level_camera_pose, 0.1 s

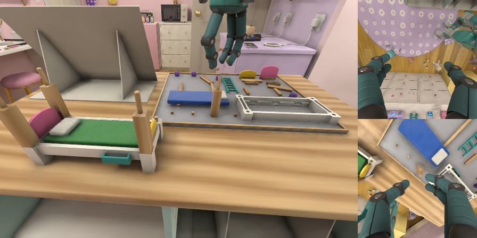R 94 92 366, -1 100 1, 75 0 66, 32, tips 0 -25 146, 12 24 147, -12 24 147. L -409 -39 -232, 0 100 0, 100 0 -7, 112, tips 0 66 145, 12 -64 147, -12 -64 147. Base. Head -46 35. Camera 1058, 0 57 82, 100 0 0
R523523342499600501575500566032t500500500i500500500m500500500 L398490192500600500600500493112t500500500i500500500m500500500 B500500500 E500500

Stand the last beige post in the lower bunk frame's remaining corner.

R524528342500600501575499567032t500501500m500499500 L398490192500600500600500493113i500499500m500499500
